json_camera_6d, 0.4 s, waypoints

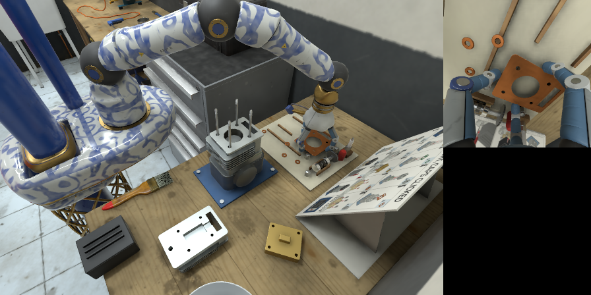R 299 -16 809, 5 67 74, 83 -44 35, 87, tips 0 -40 146, 51 26 148, -52 26 147. Base. Camera 622, -4 -68 -73
{"arm": {"position": [0.299, -0.016, 0.809], "rotation": [-0.563, -0.593, 0.575, 0.825, -0.442, 0.351], "gripper": 0.087, "thumb": [0.000, -0.040, 0.146], "index": [0.051, 0.026, 0.148], "middle": [-0.052, 0.026, 0.147]}, "base": [0.000, 0.000, 0.000]}

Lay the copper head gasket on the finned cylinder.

{"arm": {"position": [0.261, -0.108, 0.691], "rotation": [-0.563, -0.593, 0.576, 0.825, -0.442, 0.352], "gripper": 0.072, "thumb": [0.000, -0.039, 0.146], "index": [0.034, 0.021, 0.147], "middle": [-0.035, 0.022, 0.147]}, "base": [0.000, 0.000, 0.000]}
